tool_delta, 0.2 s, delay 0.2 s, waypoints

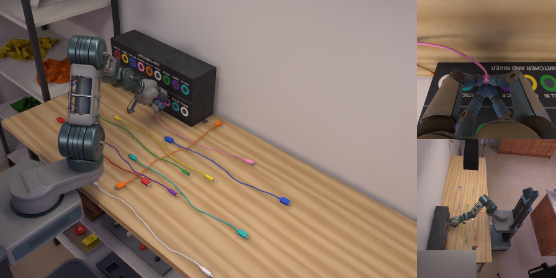R -145 948 1458, 49 69 53, -20 -50 84, 13, tips 0 -21 156, 21 0 156, 0 11 158, -6 0 157. Base. Camera 1026, 3 62 79, 100 -5 0

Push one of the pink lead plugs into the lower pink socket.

R497503505500501501487t500520489i469499481m500465474r533500474 B500500500
